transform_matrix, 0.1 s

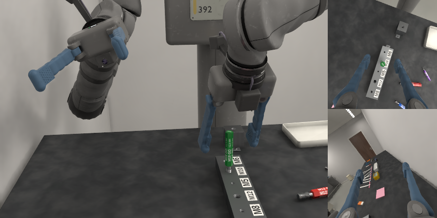R 637 -241 271, 100 0 -7, -2 -94 -34, 124. L 515 -11 92, -39 -11 -91, -27 96 0, 77. Camera 1231 -57 421, -93 -9 -35, -8 100 -4
right matrix: 0.066 -0.023 0.998 0.637 -0.343 -0.939 0.001 -0.241 0.937 -0.342 -0.070 0.271; gripper: 0.124
left matrix: -0.879 -0.271 -0.392 0.515 -0.246 0.963 -0.113 -0.011 0.408 -0.003 -0.913 0.092; gripper: 0.077

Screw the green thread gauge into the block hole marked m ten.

right matrix: 0.066 -0.024 0.998 0.637 -0.343 -0.939 0.000 -0.241 0.937 -0.342 -0.070 0.271
left matrix: -0.839 -0.396 -0.374 0.510 -0.361 0.918 -0.164 -0.008 0.408 -0.002 -0.913 0.152; gripper: 0.105
